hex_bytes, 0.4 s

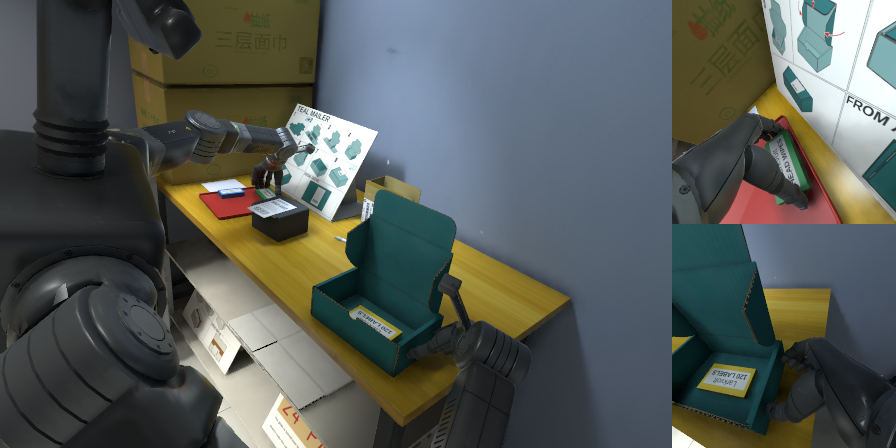R 213 499 580, -47 73 49, 75 5 66, 64, tips 15 8 124, 21 87 125, 4 86 125, -12 87 121, -27 90 109. L -162 528 1291, 0 100 0, 51 0 -86, 96, tips 15 12 123, 21 -103 125, 4 -102 125, -12 -102 121, -28 -101 104. Base. Camera 549, 4 43 90, 100 -10 0

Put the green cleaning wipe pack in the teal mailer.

80080080080080080054980080080080080080080080080080080080080080080080080080080080080025780372B8277FF85B8198008048097FF81280280381B80F800800800
